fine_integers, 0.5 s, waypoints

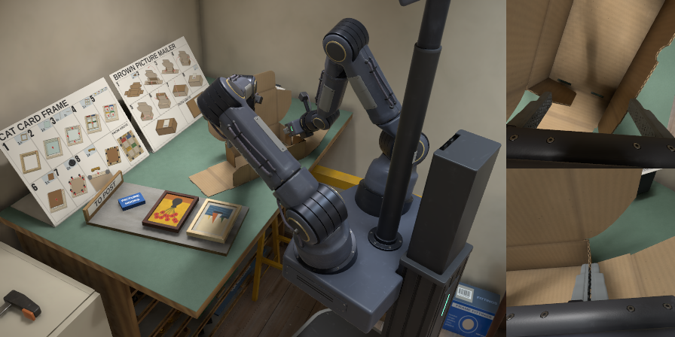R 493 -227 944, 77 -15 -62, -19 -98 0, 2. L 498 -12 965, -1 0 -100, -99 -12 1, 109. Base. Camera -393 897 1803, 56 -59 -58, -73 -68 0
49292,-22701,94443,27441,-2678,13267,184,49776,-1162,96542,23400,-20820,-105,10944,0,0,0

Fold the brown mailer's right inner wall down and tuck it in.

49399,-22688,94362,27442,-2657,13296,1984,49920,-1128,95588,23433,-20819,1,10975,1,-4,1
